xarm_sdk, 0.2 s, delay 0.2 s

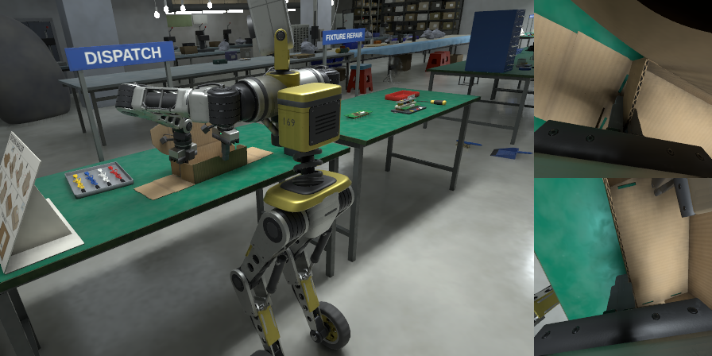R 364 7 75, 13 1 -99, 99 4 13, 0. L 465 145 16, 13 3 -99, 29 -96 1, 3. Base. Camera -732 777 552, 68 -61 -40, -68 -73 -4
right.set_servo_cartesian([364.2, 7.2, 74.7, 172.4, -0.1, 92.3])
right.set_gripper_position(0)
left.set_servo_cartesian([464.6, 144.7, 15.8, 179.6, -7.4, 16.7])
left.set_gripper_position(23)
base.move(0.0, 0.0, 0.0)

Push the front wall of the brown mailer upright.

right.set_servo_cartesian([355.6, -31.1, 75.0, 173.1, -1.1, 82.5])
left.set_servo_cartesian([464.2, 144.8, 3.5, 179.7, -17.6, 16.8])
left.set_gripper_position(35)
